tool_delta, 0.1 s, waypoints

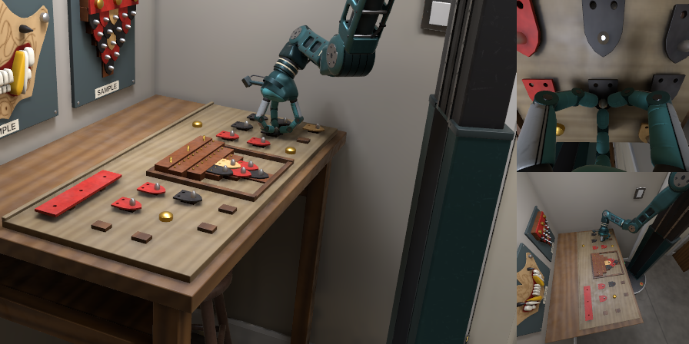R 86 573 1619, 0 100 -1, 79 0 61, 18, tips 0 -17 136, 15 9 136, -15 9 137. Base. Camera 601, 3 39 92, 100 -7 0

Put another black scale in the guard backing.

R500501503499500499494t500504500i497498500m503498500 B500500501
